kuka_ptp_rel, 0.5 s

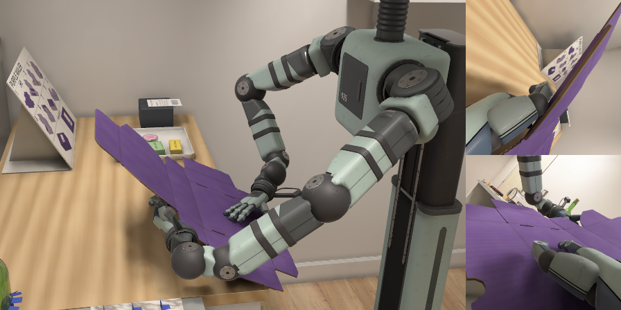R joints 60 34 37 108 -57 18 -117, 352 -15 756, 25 51 -82, 64 55 54, 47, tips 50 67 70, 22 120 81, 5 133 80, -13 130 70. L joints 57 27 86 37 -38 -77 42, 553 105 936, -41 -80 43, -65 59 48, 3, tips 45 -68 61, 19 -85 106, 11 -84 108, -11 -84 102. Torso joints 742. Base. Camera 701 1271 1530, -21 -90 -39, -98 21 3

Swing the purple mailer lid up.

R: PTP_REL {A1 2.30, A2 0.76, A3 0.10, A4 1.72, A5 5.16, A6 0.16, A7 10.40}
R: GRIP(31.2)
R: SET_middle({middle_x -3.0, middle_y -5.5, middle_z 5.1})
R: SET_ring({ring_x -2.4, ring_y -3.8, ring_z 4.2})
L: PTP_REL {A1 2.43, A2 1.64, A3 -7.47, A4 2.54, A5 -9.69, A6 -0.50, A7 -9.38}
L: GRIP(2.9)
